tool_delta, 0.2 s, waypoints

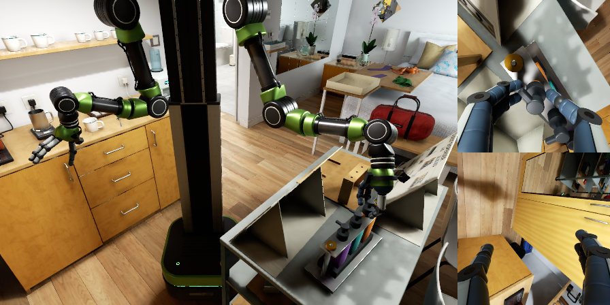R -645 546 823, -45 77 -46, -29 -61 -74, 126, tips 0 -75 146, 12 74 147, -12 74 147. L 429 583 612, -1 100 2, -1 2 -100, 37, tips 0 28 146, 12 -26 147, -12 -26 146. Base. Camera 744, 0 53 85, 100 0 0

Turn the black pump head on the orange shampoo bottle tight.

R500500500500500500500i500500500m500500500 L501504499498500444491t500495500i500505500m500504500 B500500500
